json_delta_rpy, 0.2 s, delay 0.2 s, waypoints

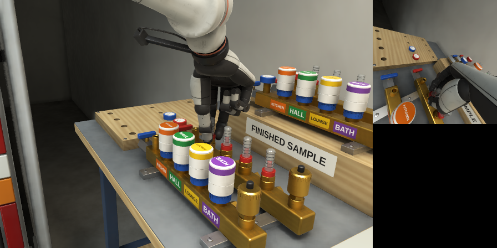R 625 -220 947, 0 0 -100, 91 41 0, 11, tips 22 50 176, 33 84 177, 8 80 177, -14 61 79, -31 59 72. Base. Camera 153 -672 1202, 62 70 -34, 75 -66 2

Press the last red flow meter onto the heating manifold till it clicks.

{"arm": {"position": {"x": -0.8, "y": 0.6, "z": -13.9}, "rotation": {"roll": 0.0, "pitch": 0.0, "yaw": 0.1}, "grip": 0.00, "thumb": {"thumb_x": 2.9, "thumb_y": 32.7, "thumb_z": -13.1}, "index": {"index_x": -2.7, "index_y": -16.7, "index_z": -6.6}, "middle": {"middle_x": -0.4, "middle_y": -13.1, "middle_z": -6.0}, "ring": {"ring_x": -0.2, "ring_y": 0.4, "ring_z": -0.3}, "little": {"little_x": 0.5, "little_y": -0.1, "little_z": 0.0}}, "base": {"forward": -0.2, "left": 0.0, "turn_left": 0.0}}
